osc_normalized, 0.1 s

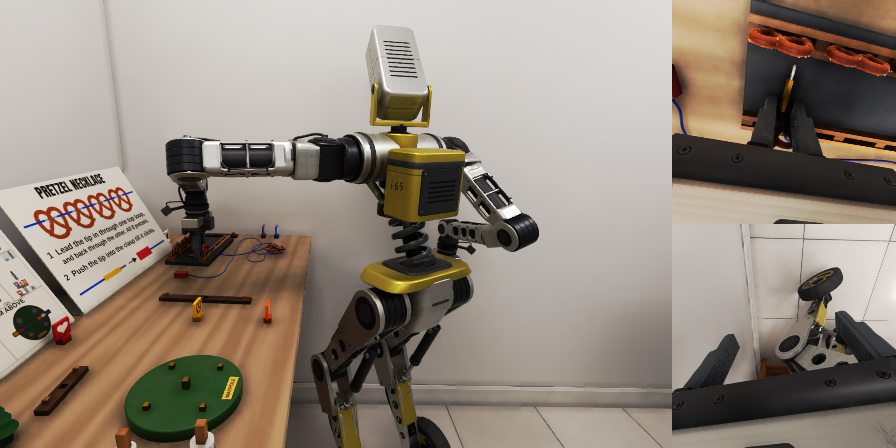R 80 -302 661, 0 -2 -100, -96 30 0, 110. L 389 445 805, 0 0 -100, 81 -59 0, 18. Base. Camera -709 678 1208, 80 -53 -27, -54 -84 4

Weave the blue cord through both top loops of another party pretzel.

[0.000, 0.000, 0.000, 0.000, 0.000, 0.000, -1.00, 0.000, 0.000, 0.000, 0.000, 0.000, 0.000, 1.00, 0.000, 0.000, 0.000]
